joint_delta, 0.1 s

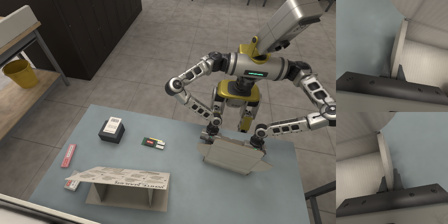R joints 89 43 -123 119 -138 64 -78, 429 -183 21, 43 -6 -90, -13 -99 1, 10. L joints 95 18 -127 106 -129 55 -79, 458 55 22, 45 -5 -89, -12 -99 0, 10. Torso joints 415. Base. Camera 939 -298 1008, -59 -14 -79, -21 98 -1

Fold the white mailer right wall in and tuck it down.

R491494496497474504511498 L489499497500467506523498 T501 B500500500
